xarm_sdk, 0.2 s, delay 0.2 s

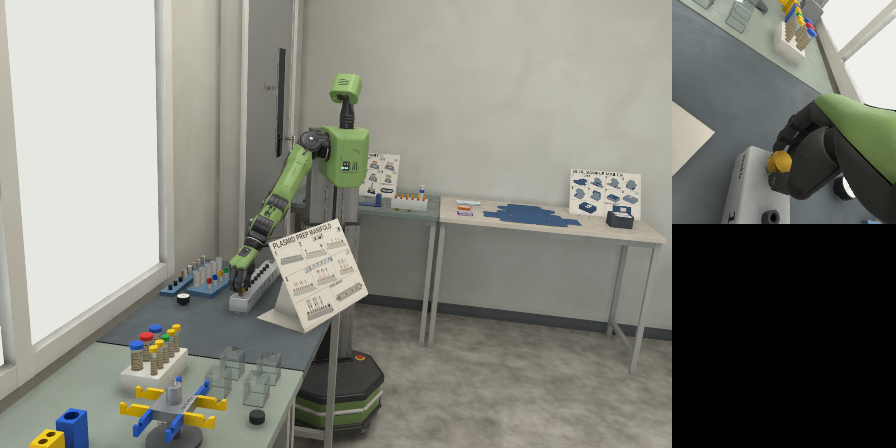R 626 -512 77, -1 -10 -99, 73 -69 6, 21, tips 15 28 124, 25 64 125, 5 64 125, -10 43 55. Base. Camera 2497 -760 803, -93 28 -25, 27 96 6
arm.set_servo_cartesian([625.9, -511.8, 76.5, 176.6, 4.7, 46.3])
arm.set_gripper_position(184)
arm.move_thumb(15.2, 28.3, 123.8)
arm.move_index(24.6, 64.2, 125.2)
arm.move_middle(5.4, 64.1, 125.0)
arm.move_ring(-10.3, 43.3, 55.3)
base.move(0.0, 0.0, 0.0)

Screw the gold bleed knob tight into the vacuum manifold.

arm.set_servo_cartesian([625.0, -512.3, 76.5, 176.5, -3.6, 34.9])
arm.set_gripper_position(45)
arm.move_thumb(17.3, 42.6, 120.4)
arm.move_index(22.6, 55.7, 122.7)
arm.move_middle(5.8, 58.2, 123.3)
arm.move_ring(-10.3, 43.3, 55.2)
